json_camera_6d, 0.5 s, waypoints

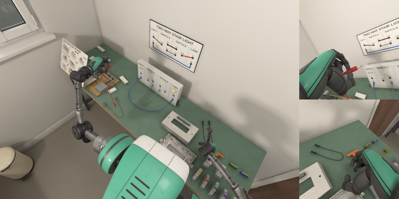R 350 286 1004, -20 12 97, 96 24 16, 14, tips 18 27 107, 17 68 108, 6 44 74, -10 40 66, -21 39 59. L -260 -206 993, 42 7 90, -18 98 0, 1, tips 19 -34 106, 19 -56 107, 7 -45 62, -11 -43 56, -22 -42 51. Base. Camera 1146, 2 -59 -80
{"right": {"position": [0.350, 0.286, 1.004], "rotation": [0.215, -0.963, 0.159, 0.957, 0.241, 0.164], "gripper": 0.014, "thumb": [0.018, 0.027, 0.107], "index": [0.017, 0.068, 0.108], "middle": [0.006, 0.044, 0.074], "ring": [-0.010, 0.040, 0.066], "little": [-0.021, 0.039, 0.059]}, "left": {"position": [-0.260, -0.206, 0.993], "rotation": [0.888, 0.164, -0.429, -0.181, 0.984, 0.003], "gripper": 0.001, "thumb": [0.019, -0.034, 0.106], "index": [0.019, -0.056, 0.107], "middle": [0.007, -0.045, 0.062], "ring": [-0.011, -0.043, 0.056], "little": [-0.022, -0.042, 0.051]}, "base": [0.000, 0.000, 0.000]}

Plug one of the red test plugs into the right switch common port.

{"right": {"position": [0.350, 0.286, 1.004], "rotation": [0.215, -0.964, 0.159, 0.957, 0.241, 0.164], "gripper": 0.014, "thumb": [0.018, 0.026, 0.108], "index": [0.017, 0.067, 0.108], "middle": [0.006, 0.044, 0.074], "ring": [-0.010, 0.040, 0.065], "little": [-0.021, 0.039, 0.059]}, "left": {"position": [-0.260, -0.206, 0.993], "rotation": [0.888, 0.165, -0.429, -0.181, 0.984, 0.003], "gripper": 0.000, "thumb": [0.020, -0.039, 0.104], "index": [0.020, -0.051, 0.105], "middle": [0.007, -0.045, 0.062], "ring": [-0.010, -0.043, 0.056], "little": [-0.022, -0.042, 0.051]}, "base": [0.000, 0.000, 0.000]}
